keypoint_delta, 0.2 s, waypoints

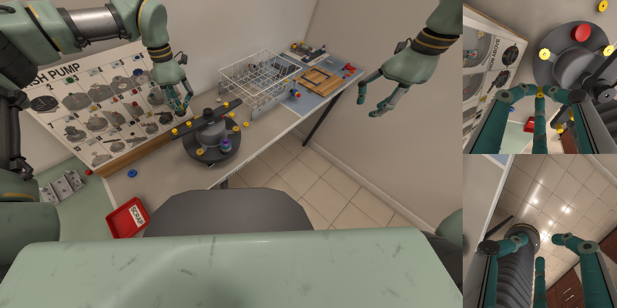R 413 310 360, 1 100 -1, 66 -2 -75, 45, tips 0 -30 146, 26 16 147, -26 15 146. L -180 369 433, 7 99 -11, 99 -5 13, 11, tips 0 14 146, 12 -6 146, -12 -7 146. Base. Camera 558, 0 85 53, 100 0 0

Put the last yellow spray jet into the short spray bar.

R498498496503499497497499504t500500500i500500500m500500500 L497498496490501500513500503t500494497i491505495m509505495 B530453472
